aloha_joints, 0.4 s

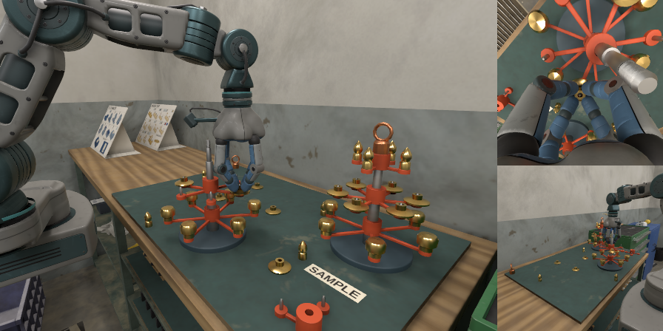R joints 105 -86 23 83 0 74 -24, 419 -298 152, 1 0 -100, 100 9 1, 14, tips 0 -17 157, 17 0 157, 0 17 158, -16 0 157. Torso joints 578. Base. Camera 87 -739 339, 61 75 -26, 78 -63 -1
[1.827, -1.498, 0.404, 1.444, 0.004, 1.284, -0.420, 0.09, 0.000, -0.017, 0.157, 0.017, 0.000, 0.157, 0.000, 0.017, 0.158, -0.016, 0.000, 0.157, 0.578, 0.000, 0.000, 0.000]

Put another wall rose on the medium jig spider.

[1.828, -1.498, 0.404, 1.445, 0.004, 1.283, -0.420, 0.14, 0.000, -0.021, 0.157, 0.021, 0.000, 0.158, 0.000, 0.021, 0.158, -0.021, 0.000, 0.157, 0.578, 0.000, 0.000, 0.000]
